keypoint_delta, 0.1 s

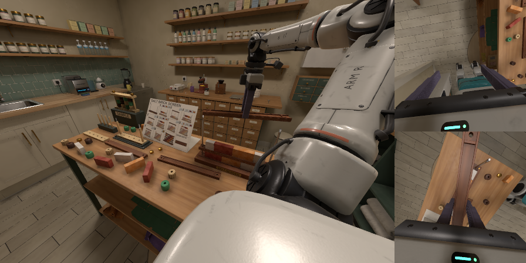R 210 209 548, -3 100 1, -16 1 -99, 37. L -299 32 -33, 0 100 0, 45 0 89, 128. Base. Head -63 29. Camera 524, 0 48 88, 100 0 0

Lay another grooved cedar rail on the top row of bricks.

R481503495499500463502499538 L500500500 B500500500
